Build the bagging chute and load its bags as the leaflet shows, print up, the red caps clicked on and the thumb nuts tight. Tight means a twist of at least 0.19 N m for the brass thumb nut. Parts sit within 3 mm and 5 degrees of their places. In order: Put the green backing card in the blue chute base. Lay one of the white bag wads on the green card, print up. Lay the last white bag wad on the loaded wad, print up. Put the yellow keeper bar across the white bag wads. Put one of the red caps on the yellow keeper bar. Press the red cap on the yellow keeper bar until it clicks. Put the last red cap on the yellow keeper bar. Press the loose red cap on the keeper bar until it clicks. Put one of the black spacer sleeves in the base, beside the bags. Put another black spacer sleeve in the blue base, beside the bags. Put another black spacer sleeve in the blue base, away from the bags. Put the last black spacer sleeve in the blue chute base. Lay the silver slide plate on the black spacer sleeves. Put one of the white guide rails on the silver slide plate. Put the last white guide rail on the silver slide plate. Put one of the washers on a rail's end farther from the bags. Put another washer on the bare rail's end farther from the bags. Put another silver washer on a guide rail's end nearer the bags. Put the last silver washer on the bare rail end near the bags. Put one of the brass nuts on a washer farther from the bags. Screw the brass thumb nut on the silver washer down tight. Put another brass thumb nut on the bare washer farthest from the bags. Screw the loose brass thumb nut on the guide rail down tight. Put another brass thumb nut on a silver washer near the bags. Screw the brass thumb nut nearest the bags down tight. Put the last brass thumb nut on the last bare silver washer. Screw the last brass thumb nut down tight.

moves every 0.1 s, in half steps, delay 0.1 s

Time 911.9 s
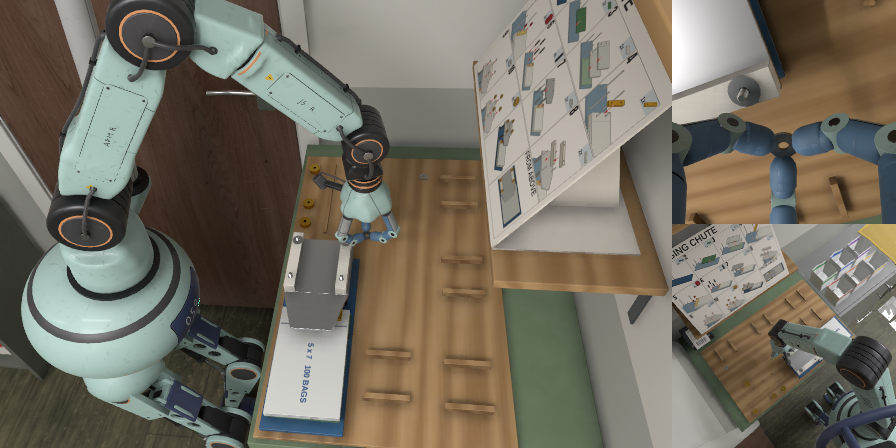C550 R499707410500600500583500556014t500485632i513507632m487507632e435584405

R443466399
R457488422
R478518457
R493528484
R499516496
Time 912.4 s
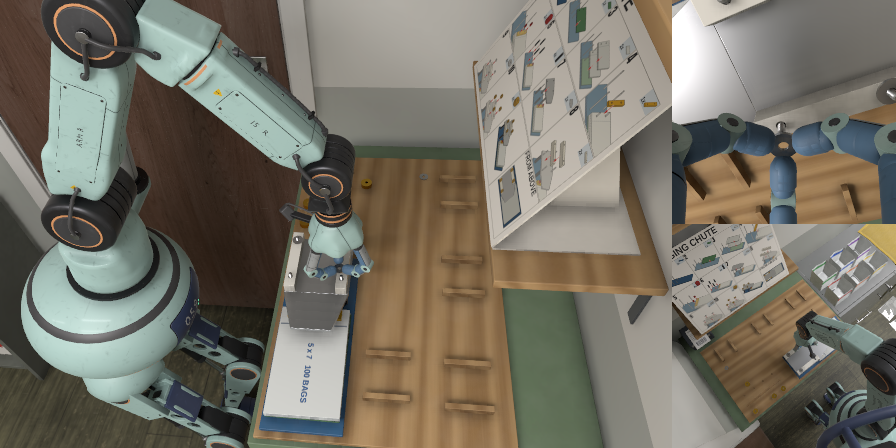C550 R489706393500600500583500556014t500485632i513507632m487507632e429581400

hold
hold
hold
R503502500
R503508500500500497500t500502499i496497497m505498497
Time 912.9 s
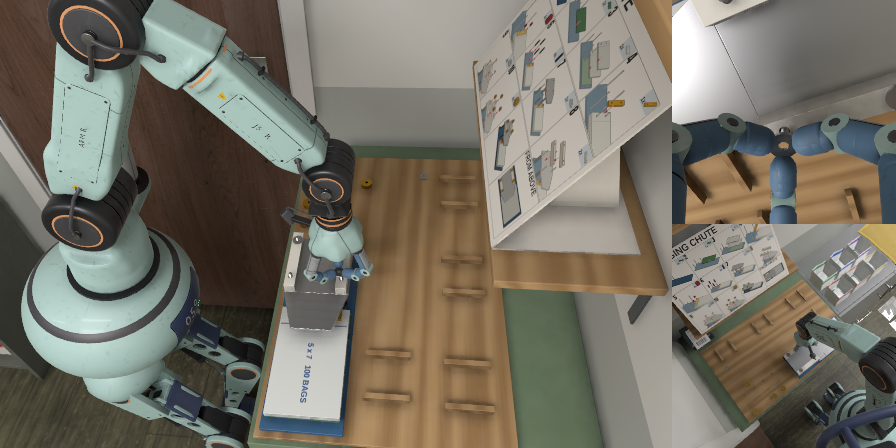C550 R489706393500600500583501556014t500485632i513507632m487507632e429581400

R503512500
R500510500
R501510499
R501512499
R500512500
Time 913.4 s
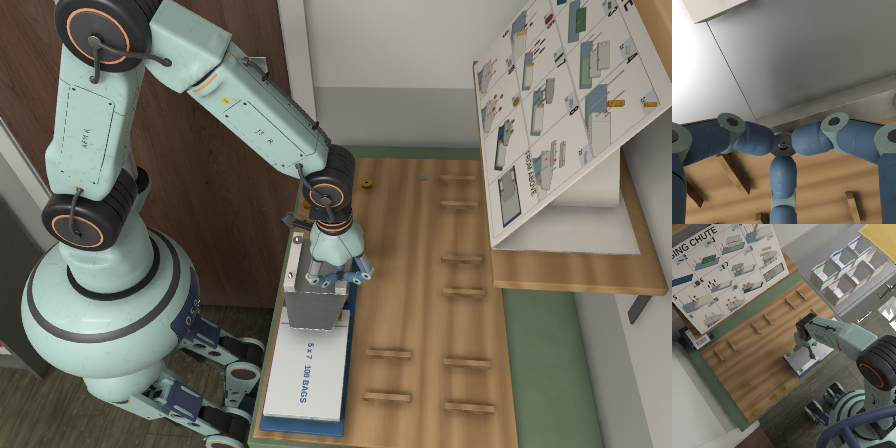C550 R489709393501600500583500556014t500485632i513507632m487507632e431582400

R500512500
R500508500t500501500i498499499m502499499
Rt500500499i499500500m501500500
Rt500498500i502501500m498501500
Rt500495500i504502500m496502500
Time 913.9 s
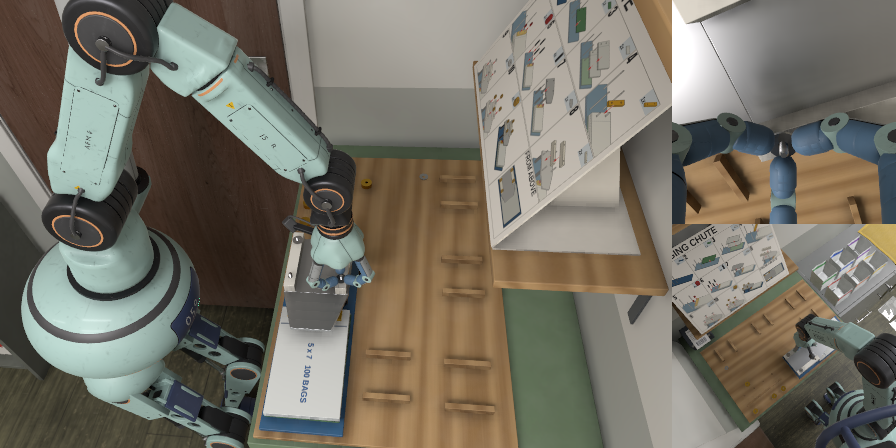C550 R489711393501600500583500556014t500484632i513507632m487507632e432583400

Ri505503500m495503500
hold
hold
Rm499501500
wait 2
R500476500t500499500i501501500m499501500
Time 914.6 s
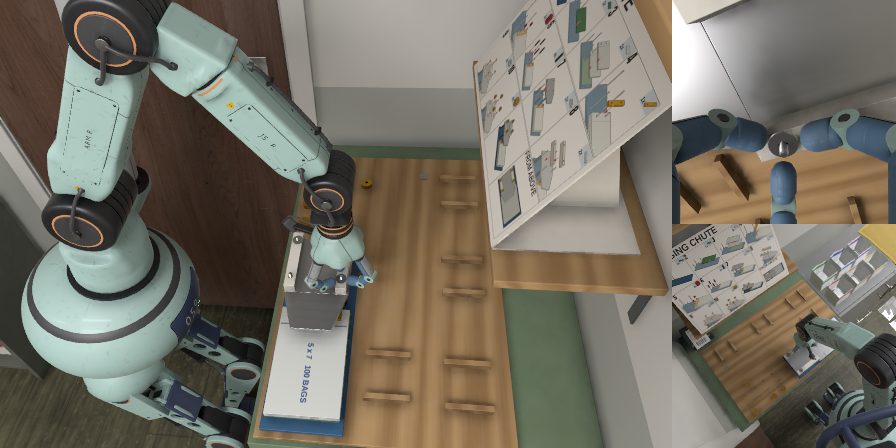C550 R489711393501600500583500556025t500479632i518510632m482510632e432583400

R504454507
R521456538501506499500
R539474574500512500500
R554500598500518500500
R561524608500520500500
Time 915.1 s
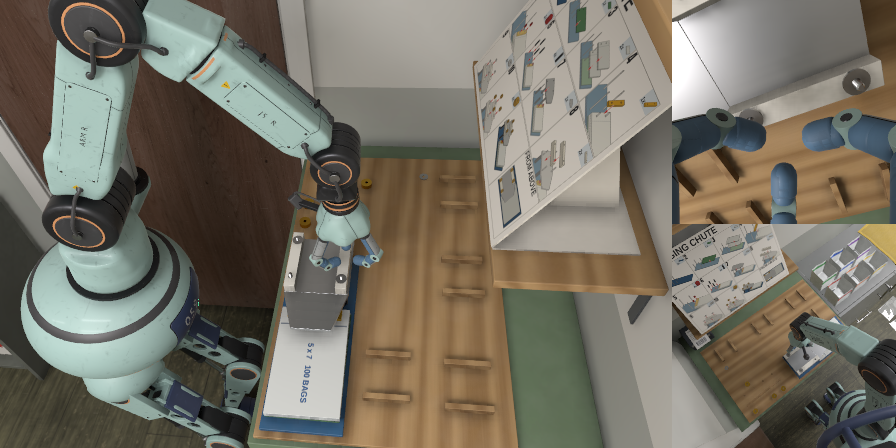C550 R496703404501600499586499551027t500479632i519511632m481511633e432582404

R563534612501520501500
R561536611503520500500
R563538612501520499500
R563538612501520499500
R564538611501520499500
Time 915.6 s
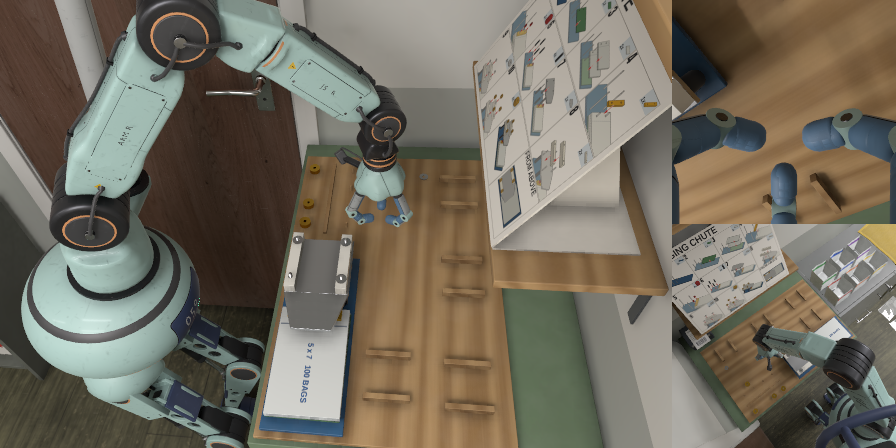C550 R513712434500600499594500533027t500478632i519511632m481511633e450595418

R564538611501520499500
R563538612501520499500
R563538612501520499500
R560536607501518499500
R554536595501516499500
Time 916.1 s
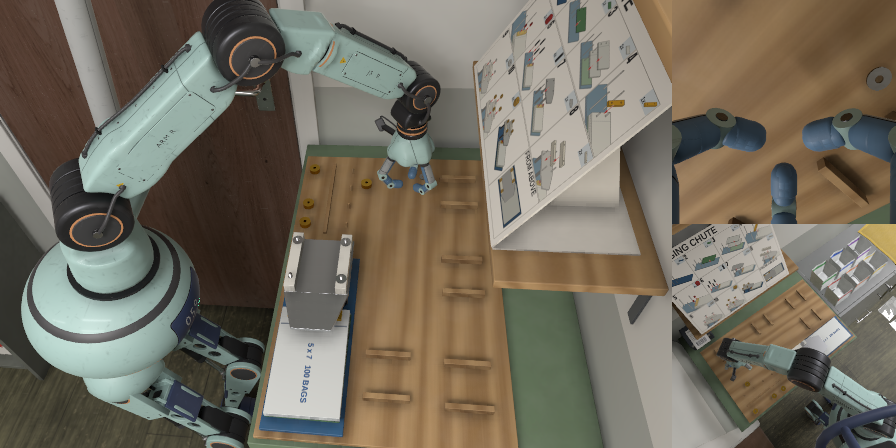C550 R530722465500600498599500514027t500478632i519511632m481511633e463617435

R538540564501512499500
R520540531
R507524510
hold
R501500499
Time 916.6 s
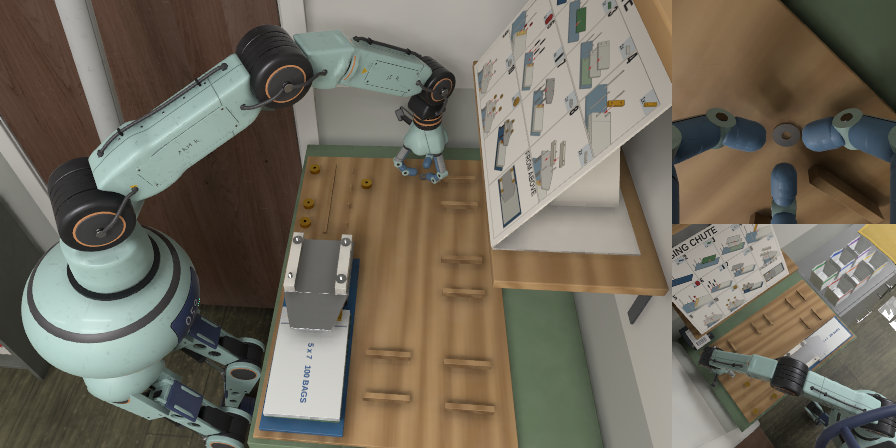C550 R537730477500600498600500508027t500478632i519511632m481511633e467629441

hold
hold
hold
R500502500
R501508501501502501500
R503512500
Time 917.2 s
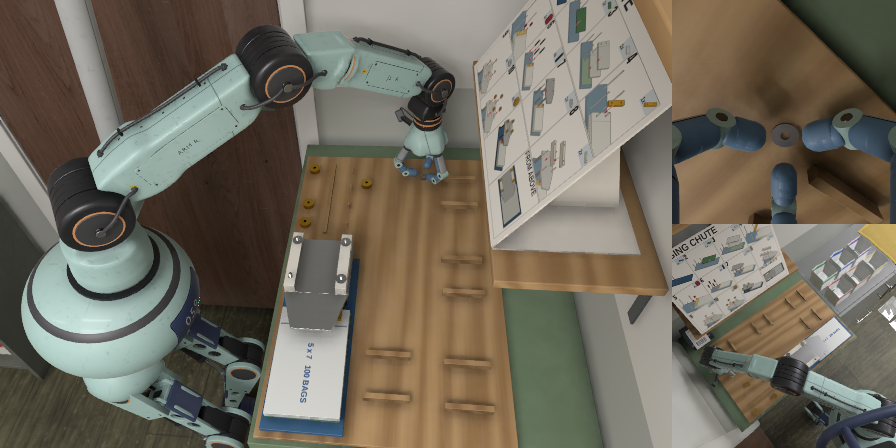C550 R537731477500600499600500507027t500478632i519511632m481511633e468630441

R503512500
R500510500
R499510501
R500510500
R500500500
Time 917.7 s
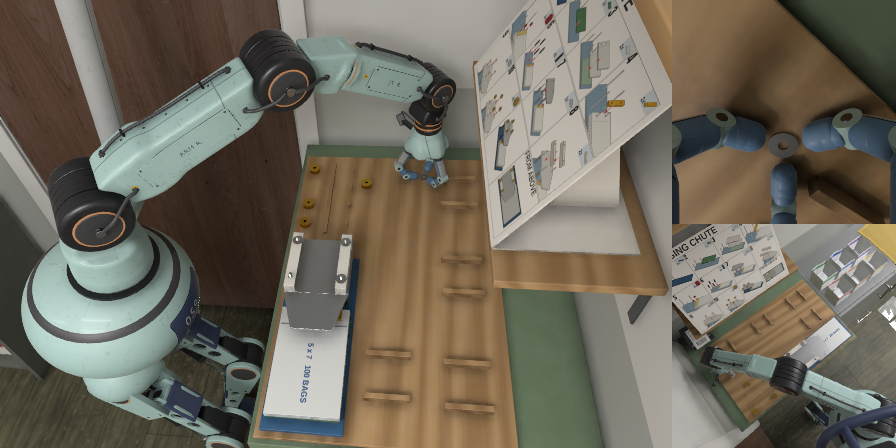C550 R537733477500600499600500507027t500479632i519511632m481511632e468631441

hold
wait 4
Rt500502500i498499500m502499500
Rt500505500i496498500m504498500
R500502500
Rt500504500i496498500m504498500
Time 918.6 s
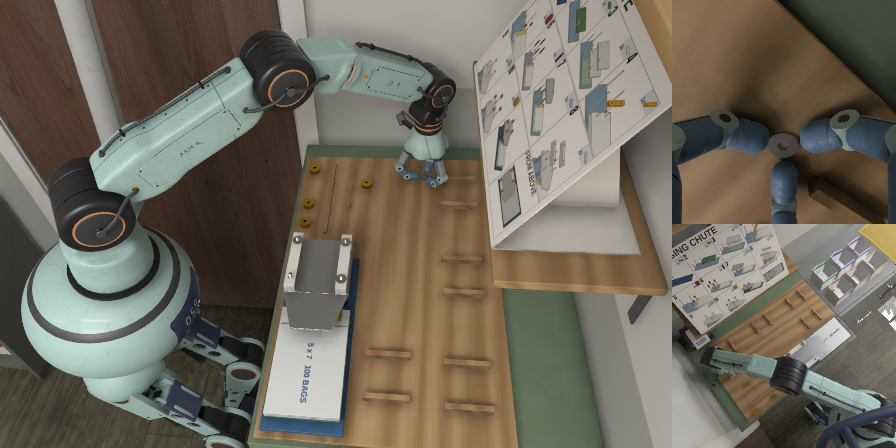C550 R537733477500600499600500507020t500482632i516509632m484509632e468631441

R500504500t500503500i496498500m504498500
Rt500503500i496498500m504498500
Rt500503501i496498501m504498501
Rt500499500i500499500m500500501
R500504500t500501499i497498498m503498498
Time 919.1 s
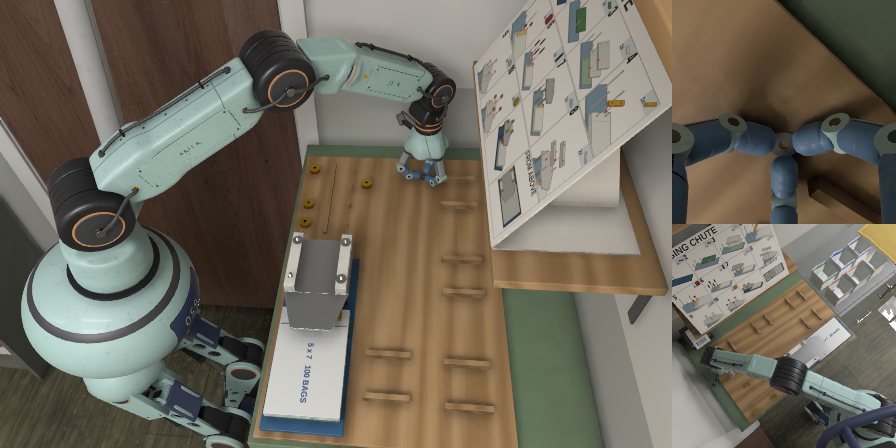C550 R537733477500600499600500507014t500485633i513507633m487507633e468631441

R500504500t500502497i496497496m504497496
Ri496498497m504498497
hold
Rt500503499
hold
hold
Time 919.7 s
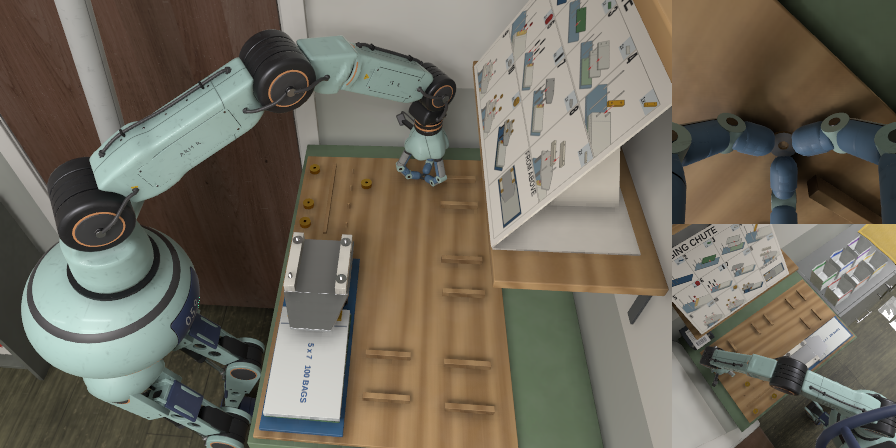C550 R537733477500600499600500507014t500485632i513507632m487507632e468631441

R499478499
R492458491
R469450463
R441454432
R426458413
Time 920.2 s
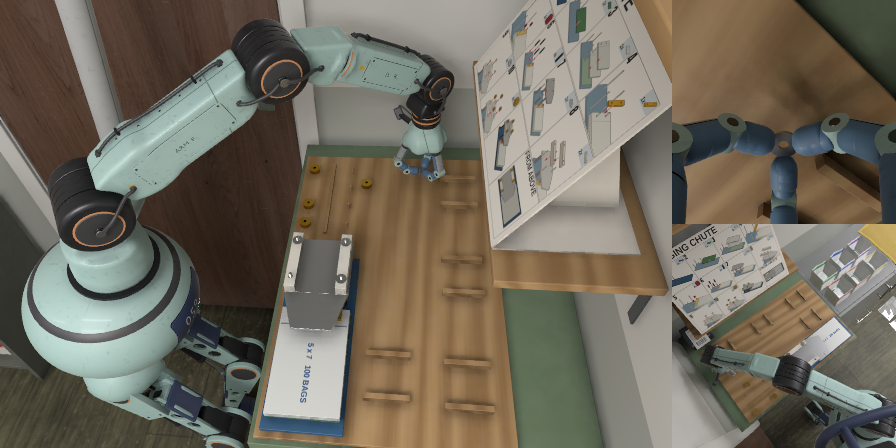C550 R533725471500600499600500507014t500485632i513507632m487507632e463617435

R420466407
R419470406
R417470405
R417468402
R419470403
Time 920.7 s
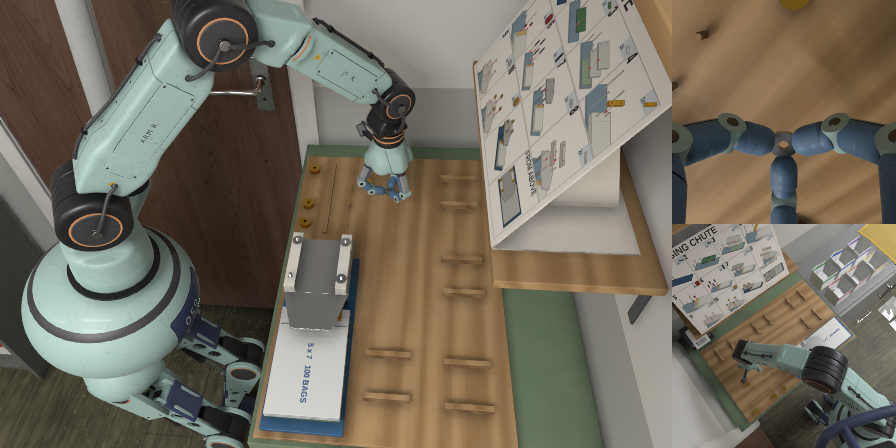C550 R510715446501600500600499507014t500485632i513507632m487507632e447594420

R420470405
R420470405
R417470405
R417470405
R419468403
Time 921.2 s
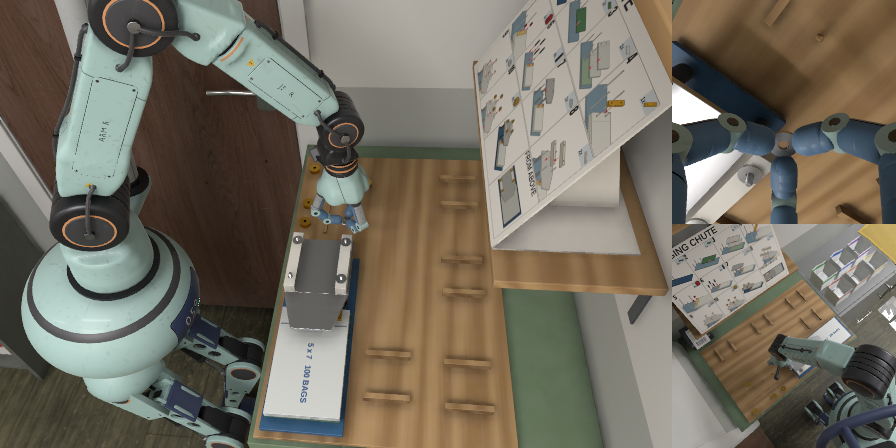C550 R488707420501600500600499507014t500485632i513507632m487507632e427580407

R420472405
R424482412
R433492420
R457514447
R483530477
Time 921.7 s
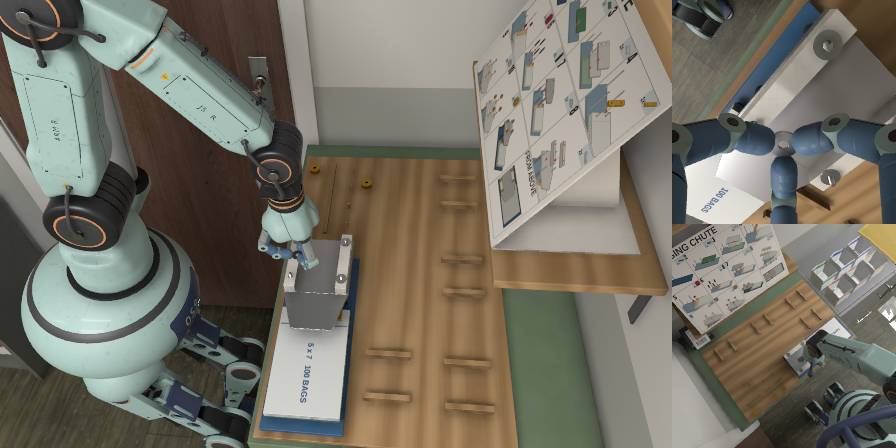C550 R467702397501600500600499507014t500485632i513507632m487507632e411574402

R497524491
hold
R500502500
hold
hold
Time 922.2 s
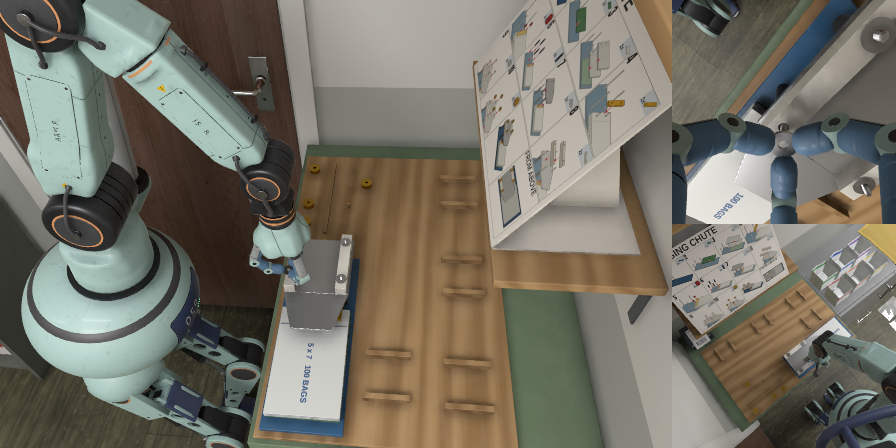C550 R466707395500600500600500507014t500485632i513507632m487507632e413575402

R500504500
R500508500
R500510500501500501500
R500512500
R500512500
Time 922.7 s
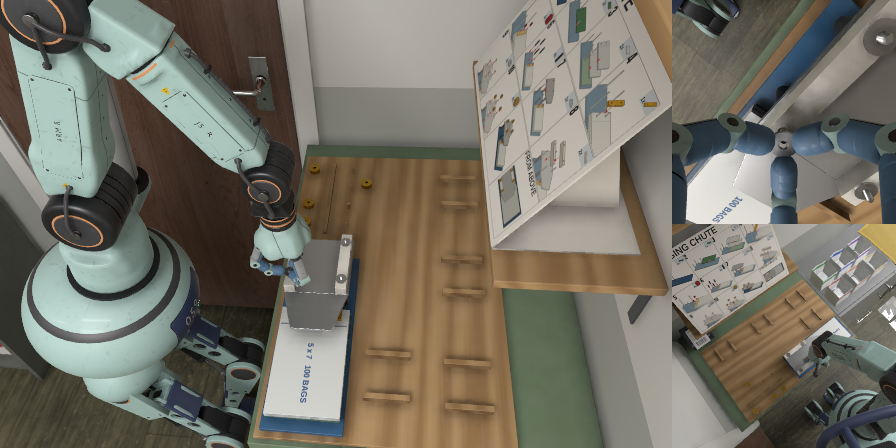C550 R466708396499600500600501507014t500485632i513507632m487507632e416576401

R500512500
R500510500
R500508500t500501499i498499499m502499499
Rt500501500i499500500m501500500
Rt500498500i502501500m498501500
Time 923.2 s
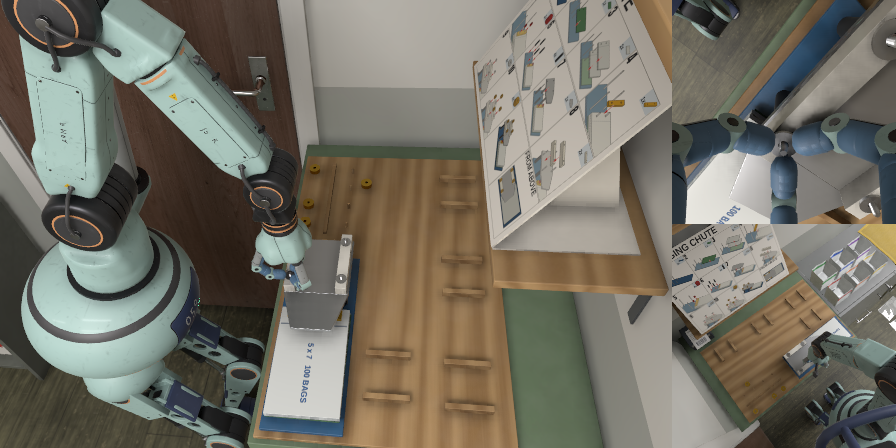C550 R466711396499600500600501507014t500485632i513507632m487507632e418577401

Rt500495500i504502500m496502500
Rt500494500i505503500m495503500
Rt500496500
hold
hold
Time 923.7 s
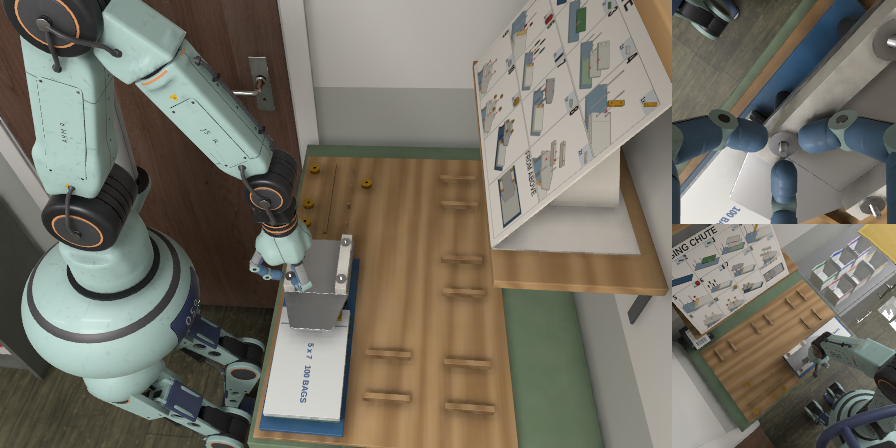C550 R466711396499600500600501507025t500479632i518510632m483510632e418577401

hold
hold
R500476500t500497500i503502500m496502500
R501454507500492500500
R503462534500462500500t500497500
R502482562500432500500
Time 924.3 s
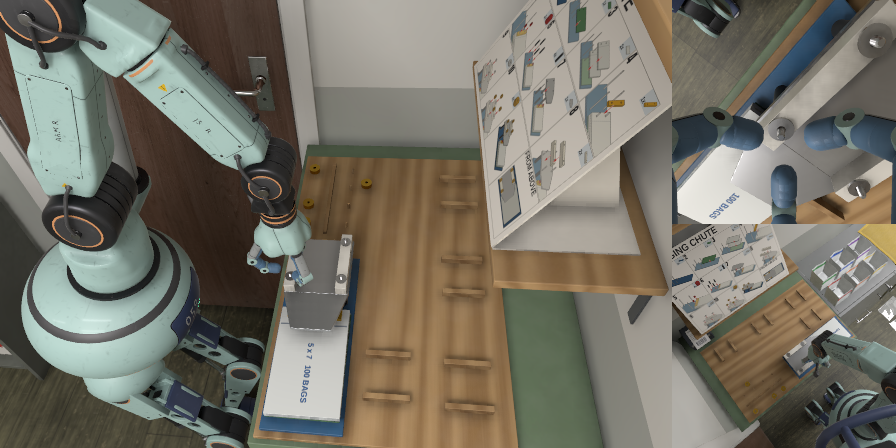C550 R466704399499600500598501520032t500476632i521512632m479512632e412575402

R505498576500416500500
R505506579501410499500
R506510581501408499500
R505512579500408500500
R505512579501408501500
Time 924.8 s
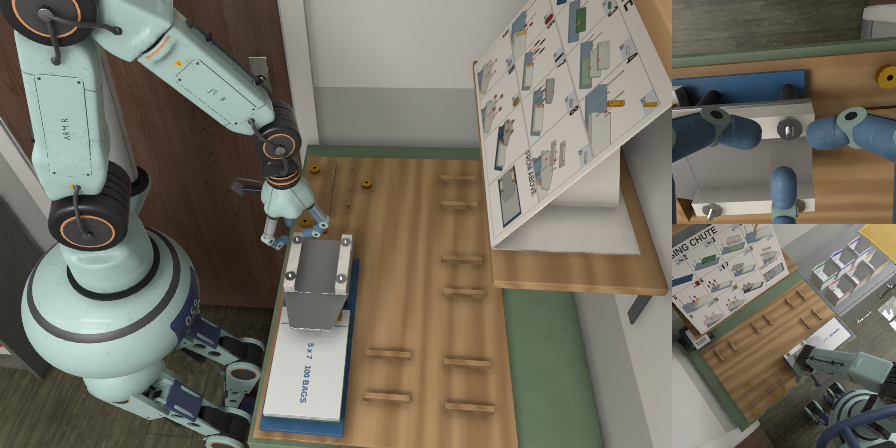C550 R468706420500600499550501586033t500476632i521512632m479512632e415576406

R505512579503410500500
R505518579501410499500
R504530578501412499500
R504562564501428501500
R504590547501446501500
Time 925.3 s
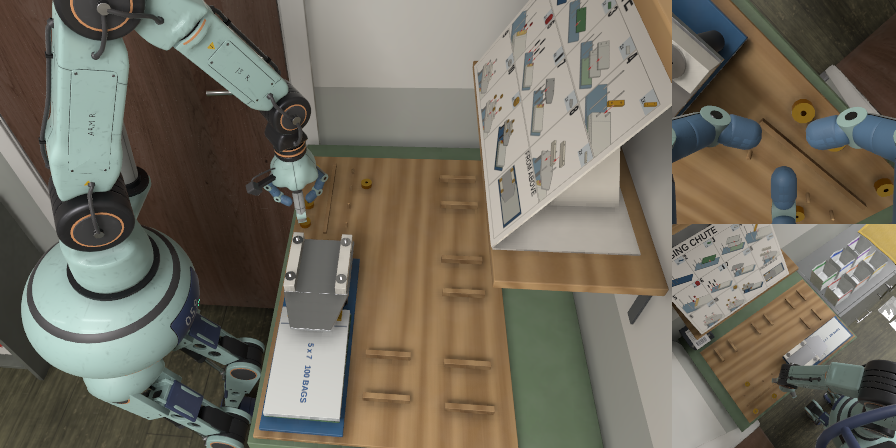C550 R469714441500600499472501596033t500476632i521512632m478512632e427581416

R503582525501470499500
R500556508
R497530500501500499500
hold
hold
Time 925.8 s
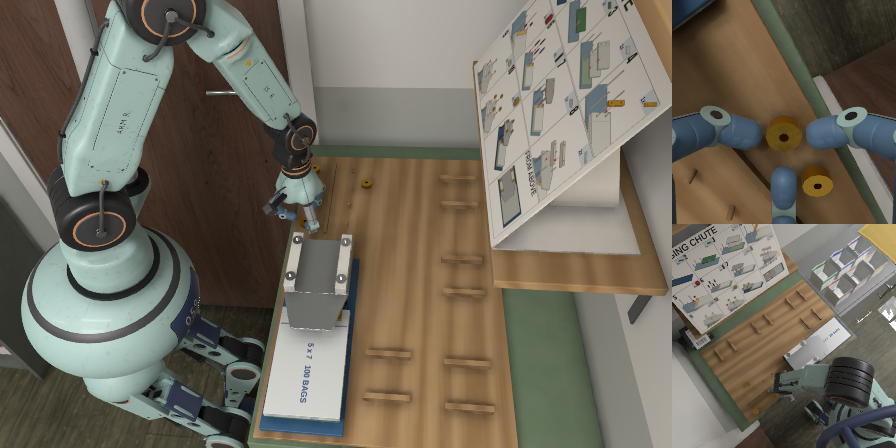C550 R470728444500600499459501591033t500476632i521512632m478512632e437587422

hold
R500502500
R500508500
R500512500
R501512499
R501510499
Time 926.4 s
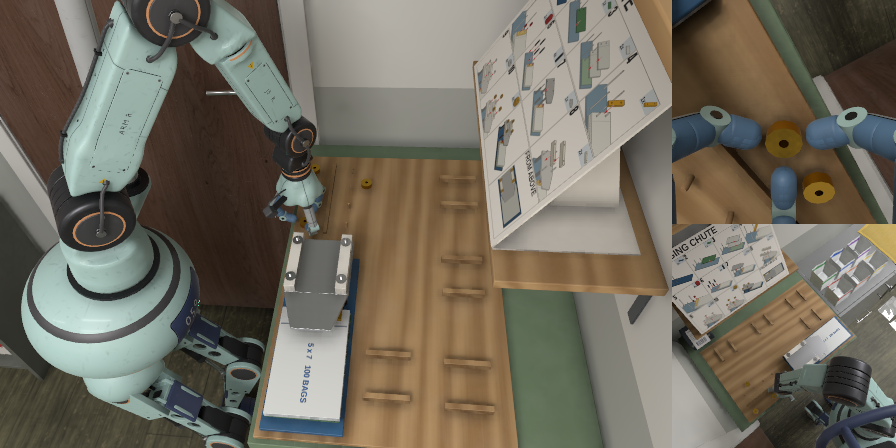C550 R470730444500600499459501591033t500476632i521512632m478512632e439589423

R500510500
R500512500
R500510500
R500506500
hold
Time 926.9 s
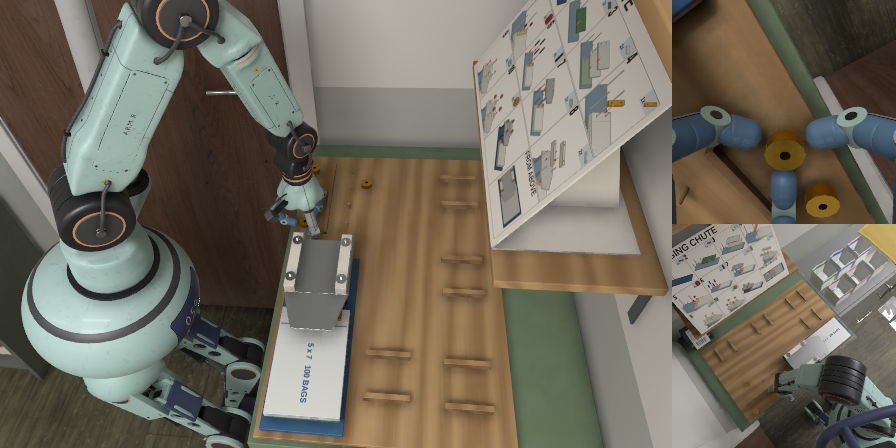C550 R470732444500600499459501591033t500476632i521512632m478512632e441590424

hold
Rt500506500i496498500m504498500
hold
Ri496497500m504498500
Rt500504500i496497500m504498500
Ri496497500m504498500
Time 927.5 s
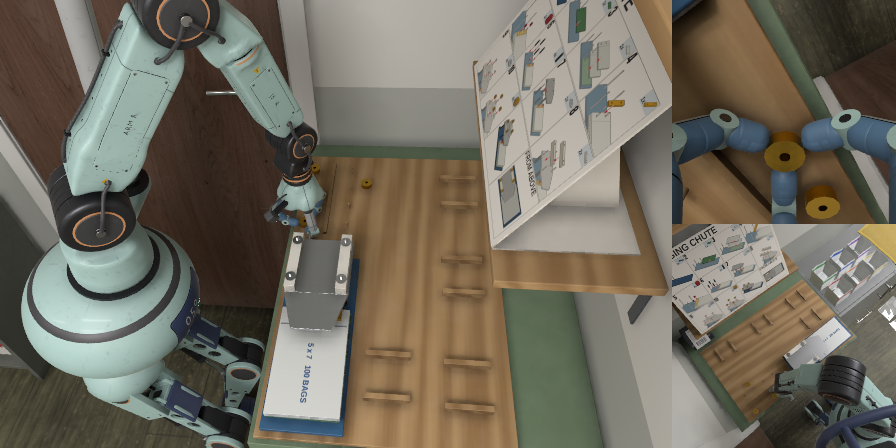C550 R470732444500600499459501591024t500481632i517510633m482510632e441590424

Rt500498500i499500500m504497500
Rt500500499i498499498m502499499
Rt500502497i495497496m504498496
R500500500t500503498i496498497m503499497
R500496500
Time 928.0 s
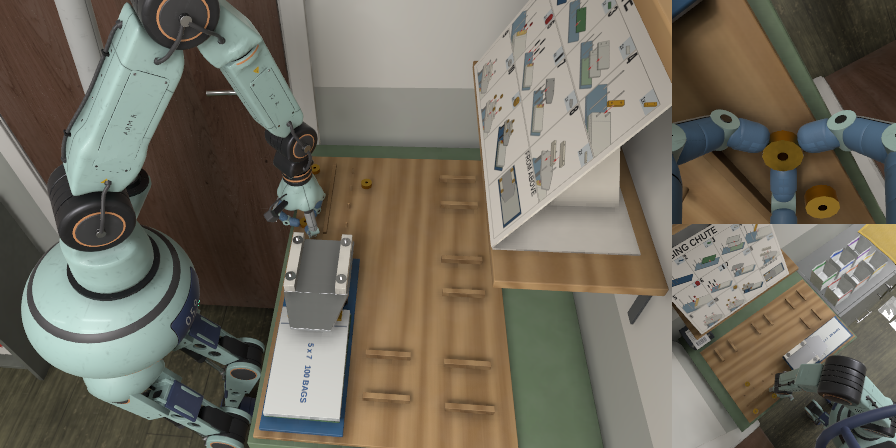C550 R470732444500600499459501591021t500481632i516509632m484509632e441590424

R500492500i497498499m502499499
R500492500
R500492500
Ri497498498
hold
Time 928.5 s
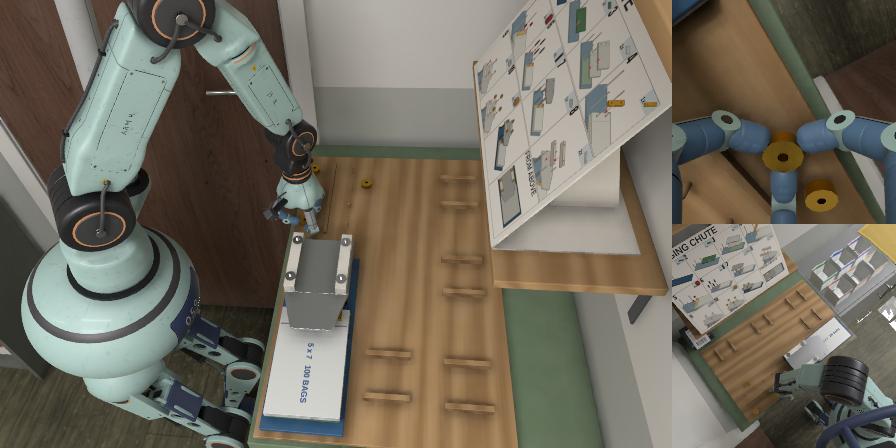C550 R470731444500600499459501591021t500482632i516509632m484509632e439589423

hold
R500480497500496500500
R500458492500490500500
R499440473500468500500
R499432456500446500500
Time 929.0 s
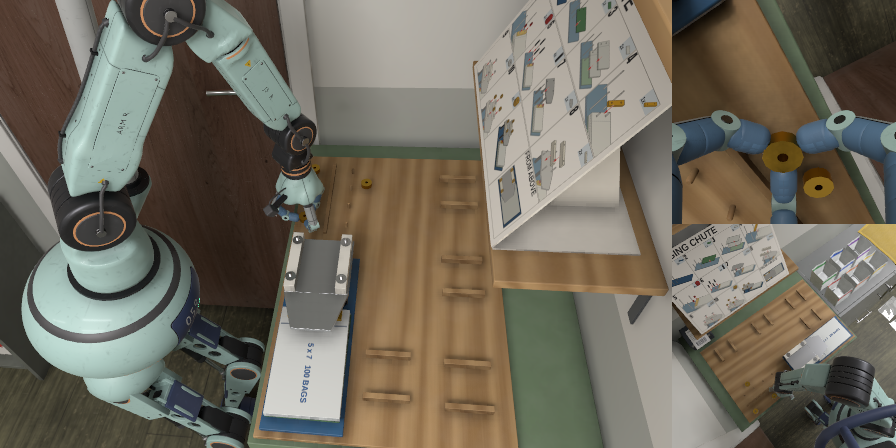C550 R470724443501600499453501588021t500482632i516509632m484509632e433584419

R498436443499432501500
R498448438499424501500i496497497m503498498
R498456438499420501500t500503499
R498458438499420501500m504497498
R498462441499426501500
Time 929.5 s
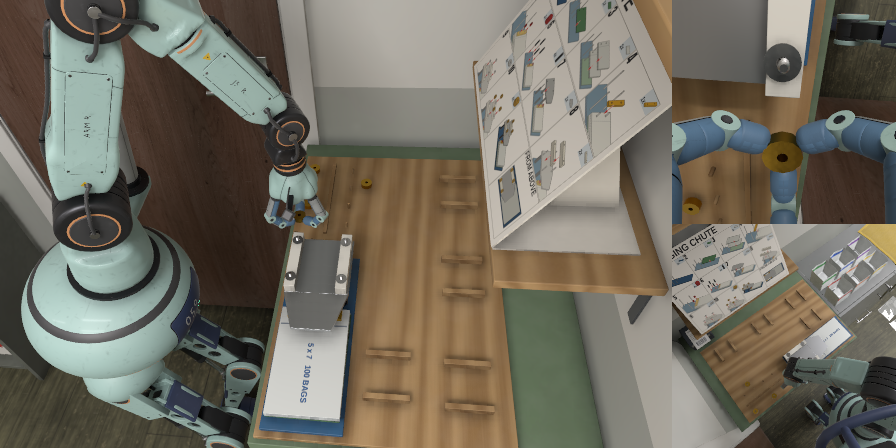C550 R469709427500600500408500539020t500482632i516508632m484509632e418577408

R499470448500434500500
R500494463500454500500
R500514483497476500500
R500514494497490500500i497497498m503498498
R500506500t500502499i498498499m502499499
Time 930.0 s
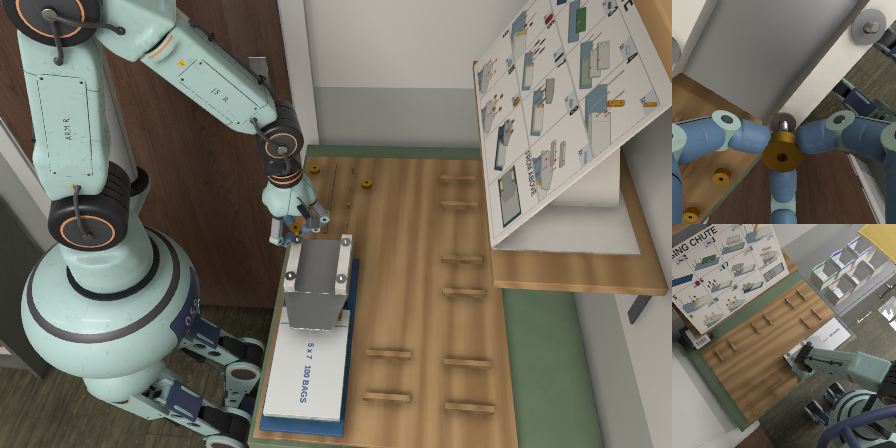C550 R469706417500600499400500497020t500482632i516508632m484508632e416576406

hold
R500500500
hold
R500504500
R499510499501500499500
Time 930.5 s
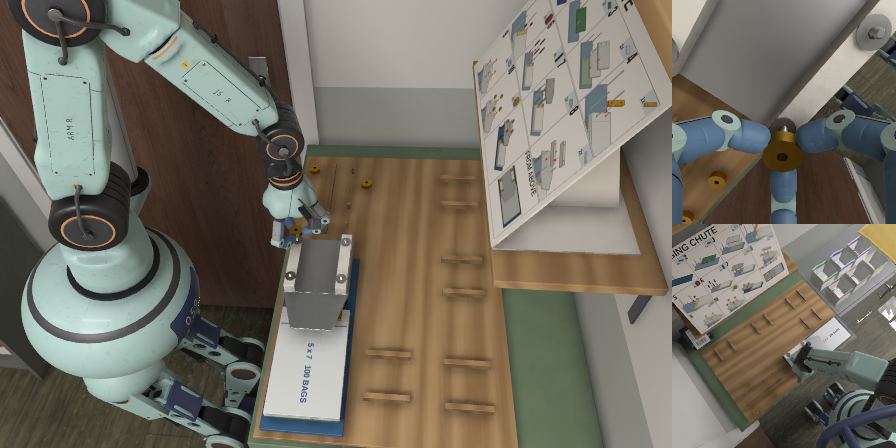C550 R469707417500600499400500497021t500481632i516508632m484509632e416576406

R499512499
R501512499
R501510501
R500508500
hold
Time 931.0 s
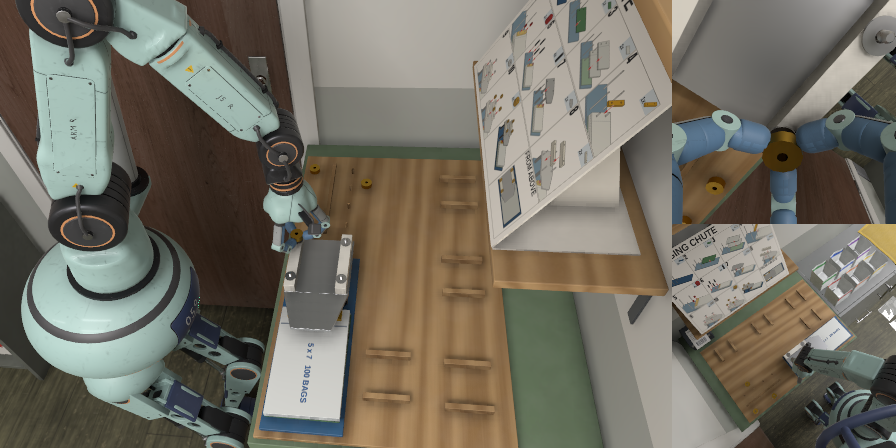C550 R469710417500600499400500497021t500482632i516508632m484509632e418577406

R500500500i496497498m503497498
Rt500503499
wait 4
R501500501500550500500t500502499i498498499m502499499
R501500501500598500500
R500500500500614500500
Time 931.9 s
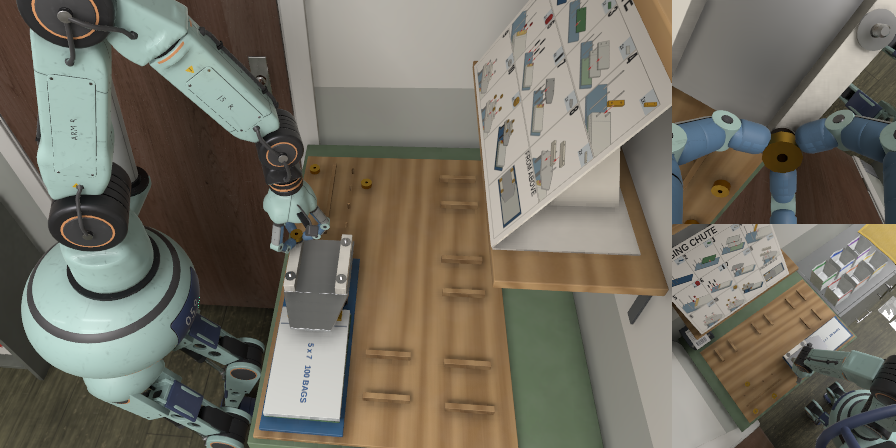C550 R469710417500600499403501522020t500482632i516508632m484509632e418577406

R500500500500616500500i497498498m502497499
R501500501500618500500i496498498m502497498
R501500501500618500500
R501502501501618501500
R501502501501618501500m502497498
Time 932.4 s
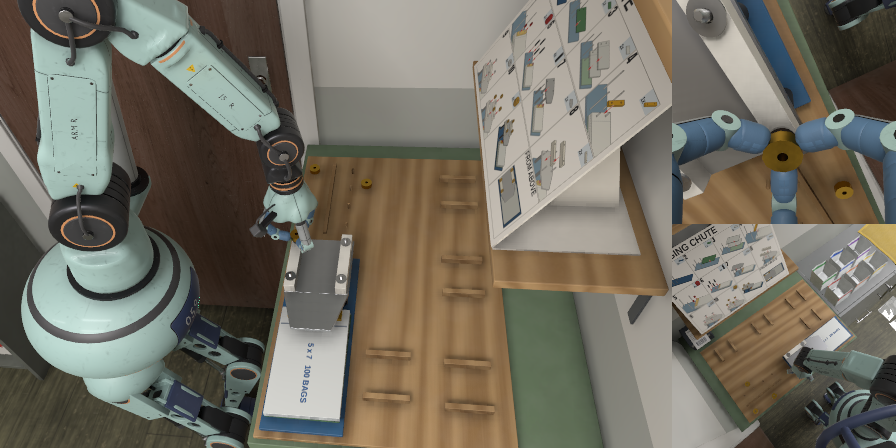C550 R469710417500600499475501597020t500481632i516508632m484509632e419577406

R500500500500620500500
R500500500500618500500
R501500501500618500500
R503500500499616501500
R501500499500618500500
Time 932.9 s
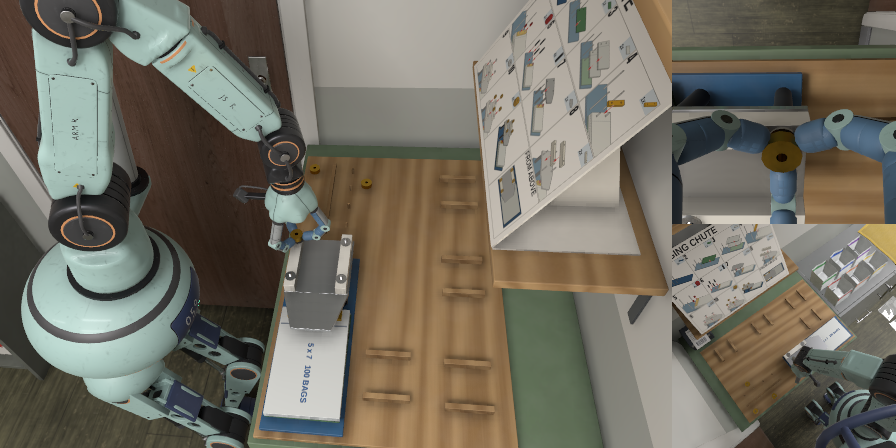C550 R469710417500600499576501565020t500481632i516507632m484508632e419577406

R501500499500616500500
R500500500500618500500
R500502500500618500500
R501500499500616500500
R500500500500616500500
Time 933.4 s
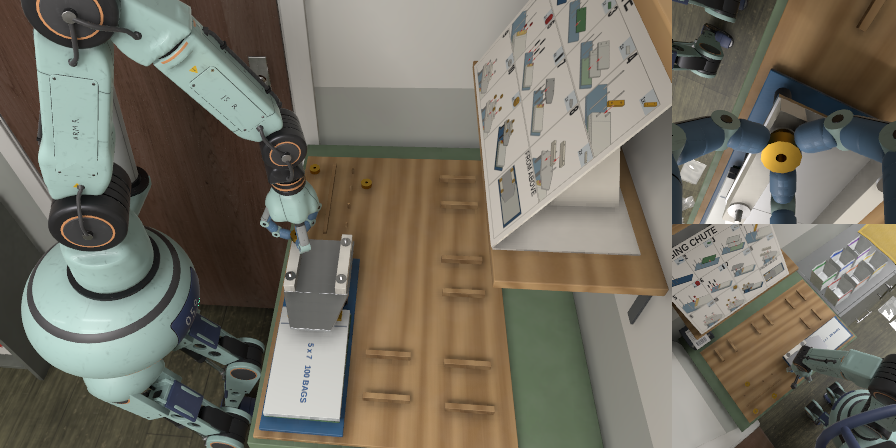C550 R469710417499600500592501461020t500481632i516507632m484508632e419577406

R500500500500618500500
R499500499500620500500
R499500499500616500500t500503498i497499498m502497499
R500500500500616500500
R500502500500618500500
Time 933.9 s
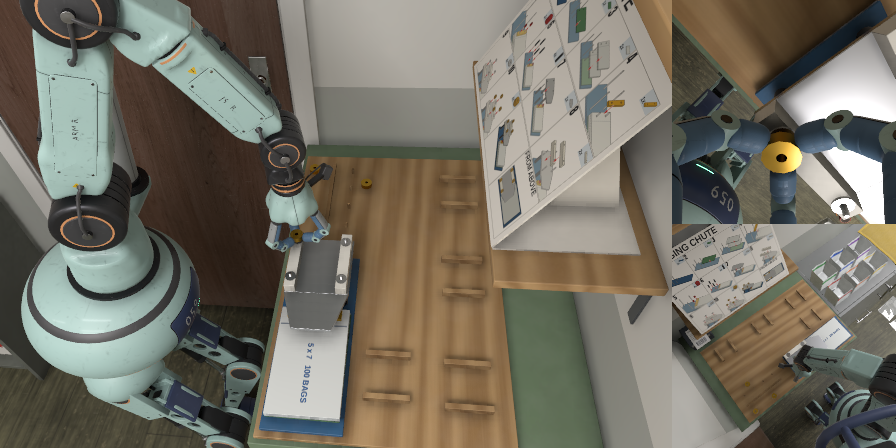C550 R469710416500600500507500400020t500481632i515508632m484509632e419577406

R500502500500618500500
R499500501500616500500
R499500501499610501500t500502499i498499499
R500500500499580501500t500501500i499499500m501499500
R500500500500538500500t500499500i501500500m499501500
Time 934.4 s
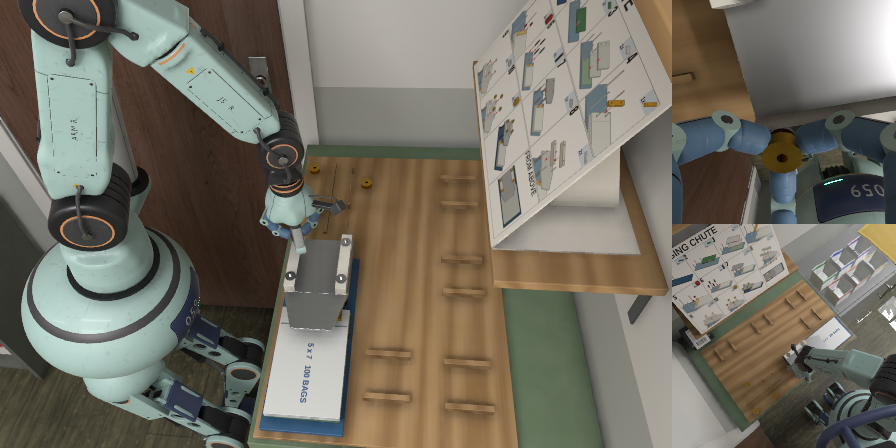C550 R469710416500600500417500445020t500482632i516508632m484509632e419577406

R501500501500474500500t500498500i502501500m498501500
R501498501500416500500
R501498501500394500500
R499498501500390500500i501501500
R499500501500388500500
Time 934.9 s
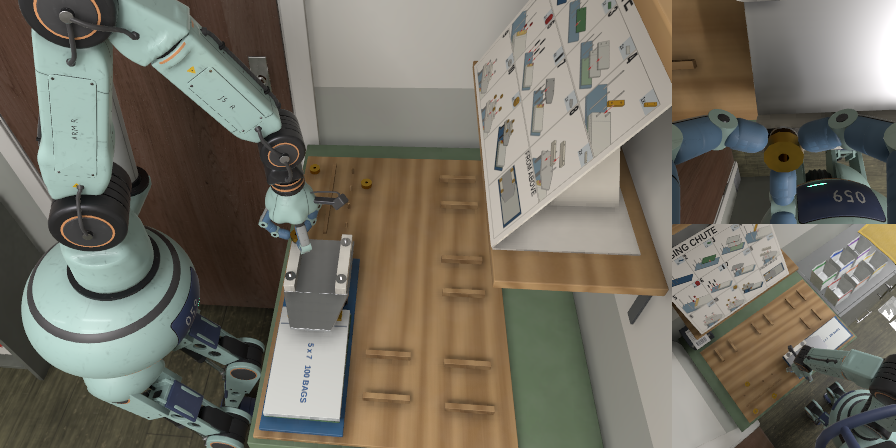C550 R469710417500600500455500411025t500480632i518509632m482510632e419577406

R500500500500390500500
R500500500500390500500
R500500500500388500500t500499500i500501500m500501500
R500500500500388500500
R500500500500390500500
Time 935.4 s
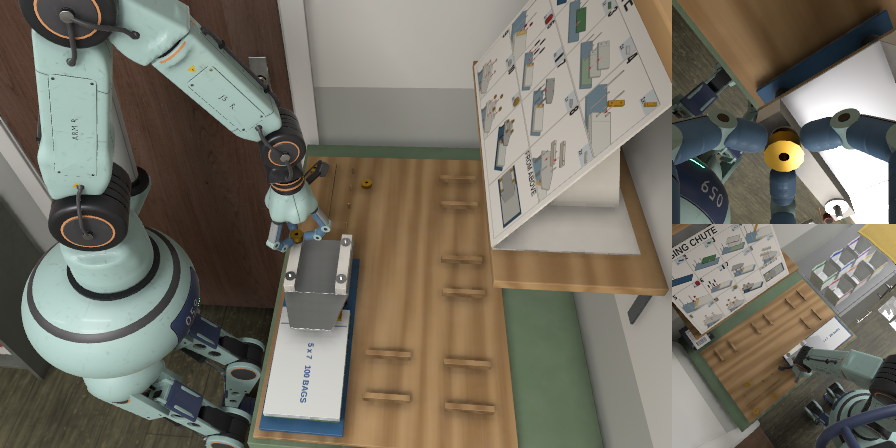C550 R469709417500600499555500416026t500479632i518510632m482510632e419577406

R500500500500390500500
R500500500500390500500t500500501
R500500500500390500500
R500500500501390501500
R500500500501388501500
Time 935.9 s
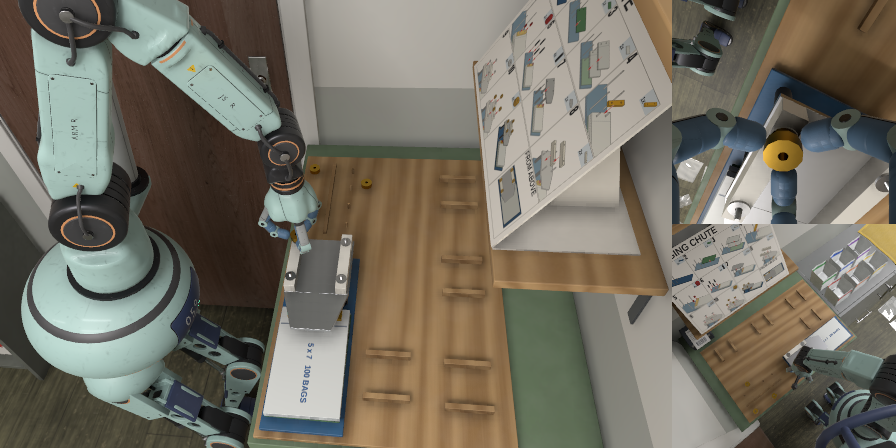C550 R469709417500600499600500505026t500479633i518511632m482511632e419577406

R501502499500388500500
R500500500500390500500
R500500500500390500500
R500500500501388499500
R500500500500390500500
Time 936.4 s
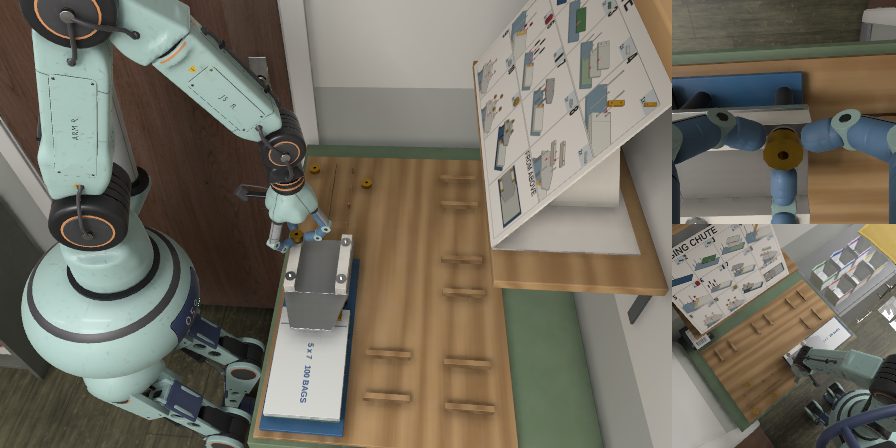C550 R469710417500600500545501589026t500479633i518511632m482511632e419577406

R500500500500388500500
R500500500500388500500
R499500499500390500500
R500500500500390500500
R500500500500388500500
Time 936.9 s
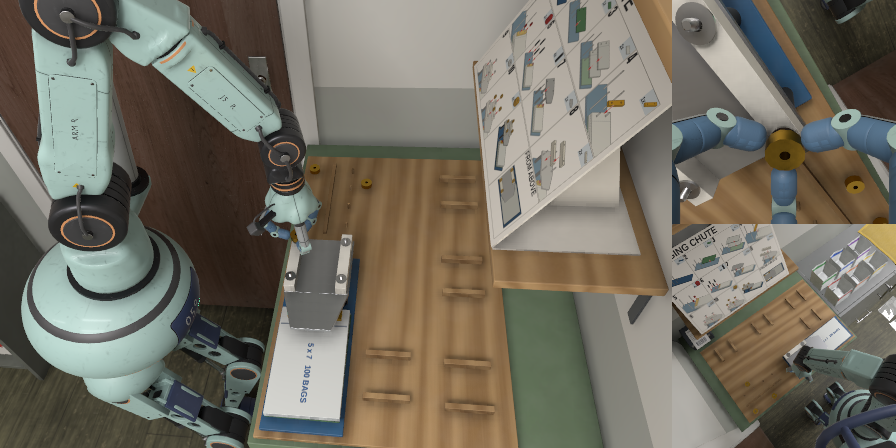C550 R469710417499600500446500584026t500479633i518511632m482511632e419577406

R500500500500388500500
R500500500501390499500
R500500500501398499500t500505500i496498501m504498501
R500500500500442500500
R500500500500492500500t500505500i496498500m504498500
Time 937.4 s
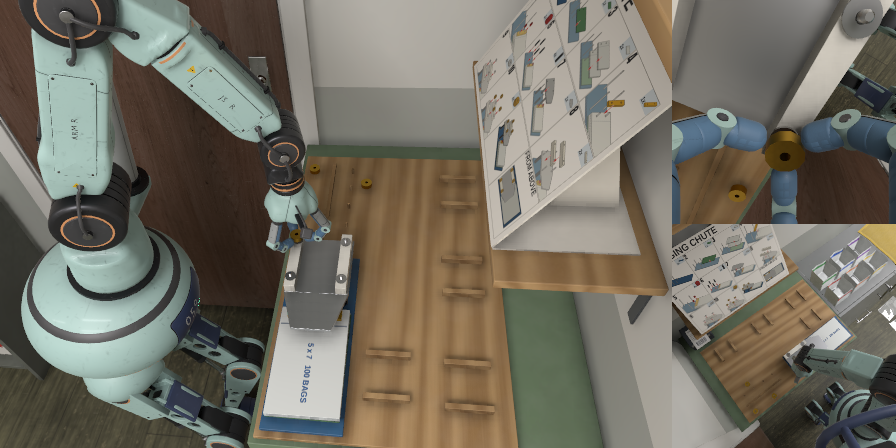C550 R469710417500600500400500502023t500481633i517510633m483510633e419577406

Rt500500499i499499499m501499499
R500500500500504500500t500502498i496497497m504497497
Rt500503497i495497496m505497496
hold
R500500500500508500500
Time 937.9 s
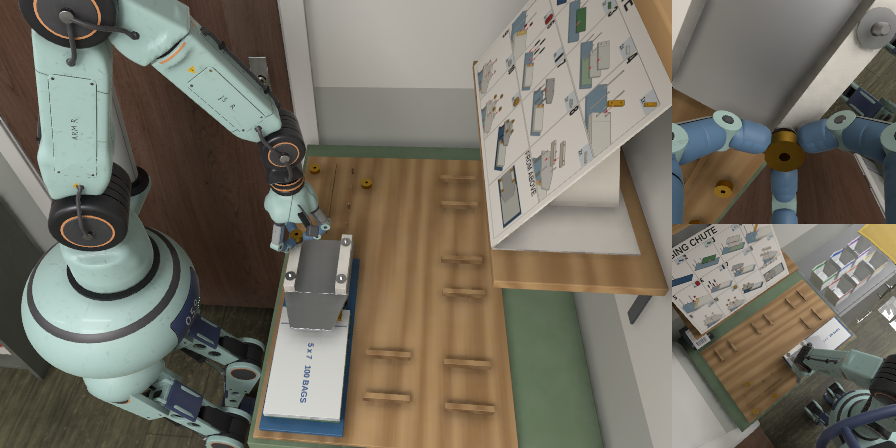C550 R469710417500600500400500504020t500482632i516509632m485509632e419577406

R500500500500548500500
R500500500500592500500t500502499
R500500500500612500500m504497498
R500498500500616500500
R500498500500616500500
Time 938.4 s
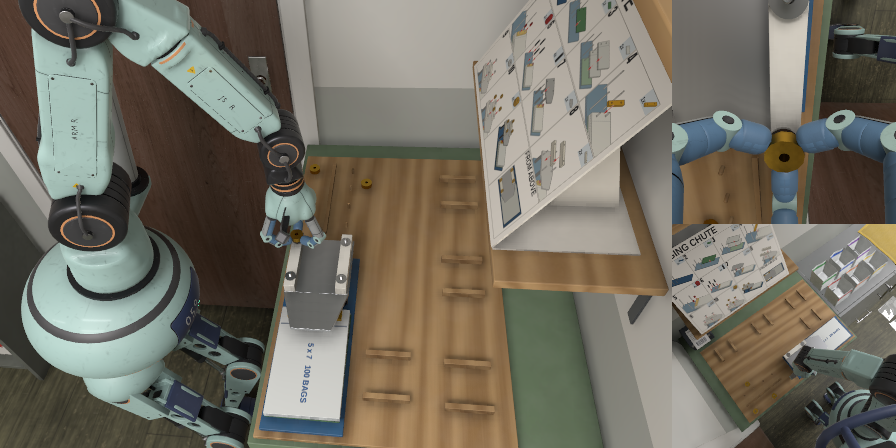C550 R469710417500600500433500574020t500482632i516508632m485509632e419577406

R500500500499614501500
R501500501499614501500
R501500501500616500500
R500500500500616500500
R500500500500616500500
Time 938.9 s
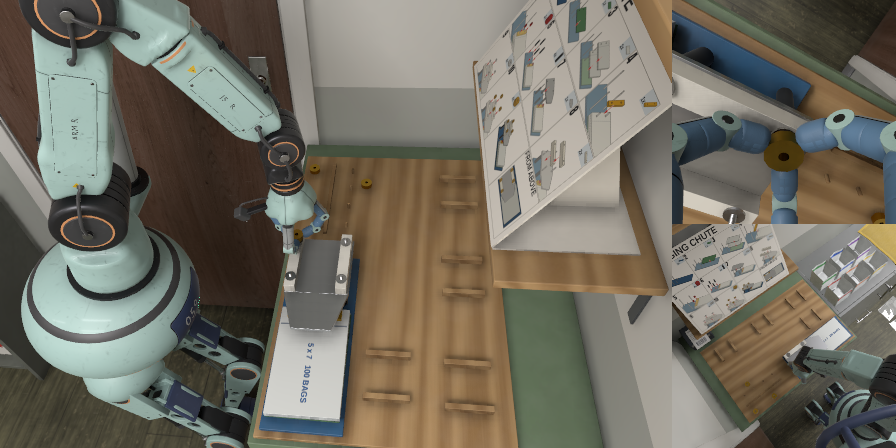C550 R469710417500600499534501594020t500482632i516508632m485509632e419577406

R500500500500618500500i494500498
R500500500500616500500
R500500500500616500500
R500500500500614500500
R500500500500616500500
